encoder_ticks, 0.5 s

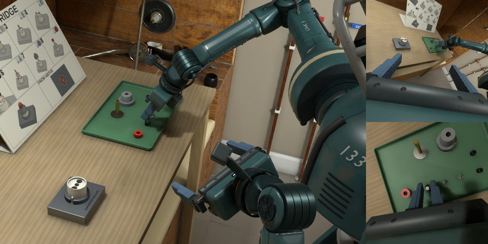R joints 11 100 -37 110 -118 45 63, 404 -531 42, 41 -23 -88, -49 -87 0, 17. L joints 43 20 -20 144 -113 88 36, 340 11 303, 36 -85 -39, -79 -50 35, 110. Torso joints 368. Base. Camera 495 687 870, -13 -81 -57, -99 9 9
2168,3184,1624,3303,704,2560,2764,17,2532,2276,1818,3683,758,3052,2454,110,368,0,0,2048

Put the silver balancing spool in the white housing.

2168,3184,1624,3303,703,2560,2764,5,2532,2276,1818,3683,758,3052,2454,110,368,0,0,2048
